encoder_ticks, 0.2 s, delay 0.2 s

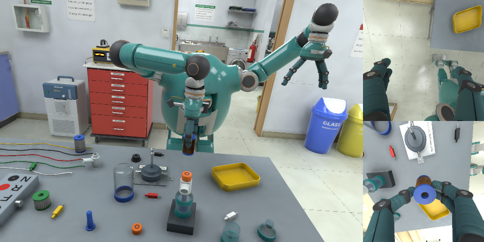R joints 129 50 -86 84 108 -89 -108, 551 -72 158, 1 0 -100, -98 19 -1, 30, tips 0 -23 144, 12 24 146, -12 24 146. L joints 35 134 16 99 -44 101 -62, 376 357 337, 0 0 -100, 0 -100 0, 126, tips 0 75 145, 12 -74 147, -12 -74 147. Torso joints 383. Base. Camera 1200 -143 500, -92 5 -39, 2 100 8
3520,2612,1067,3003,3275,1038,821,30,0,-23,144,12,24,146,-12,24,146,2441,3573,2225,3179,1552,3201,1337,126,0,75,145,12,-74,147,-12,-74,147,383,0,0,2048

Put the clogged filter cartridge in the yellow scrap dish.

3525,2404,1033,2850,3281,1086,990,15,0,15,121,12,-10,131,-12,-9,131,2440,3572,2224,3181,1552,3200,1338,126,0,75,145,12,-74,147,-12,-74,147,384,0,0,2048
